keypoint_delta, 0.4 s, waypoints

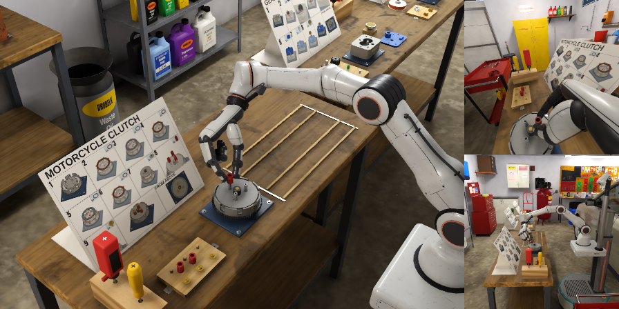R -5 991 1087, 24 77 -59, -93 0 -37, 3, tips 21 48 177, 23 83 179, 9 62 99, -14 58 88, -31 57 79. Base. Camera 1108, 0 65 76, 100 0 0

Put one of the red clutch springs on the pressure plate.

R500516499494501499503501502t500505499i500496499m500500500r500500500l500500500 B500500500
